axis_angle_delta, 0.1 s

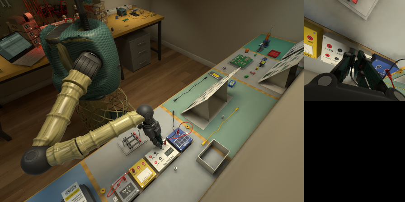R 518 -517 76, 28 -18 -94, 55 84 1, 11. Base. Camera 548 -954 893, -8 68 -73, 100 8 -3

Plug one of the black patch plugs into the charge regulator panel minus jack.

position: 0.0 -0.1 -0.5; rotation: 0.44 -0.85 0.28 0.1; gripper: 0.0
base: 0.0 0.0 0.0
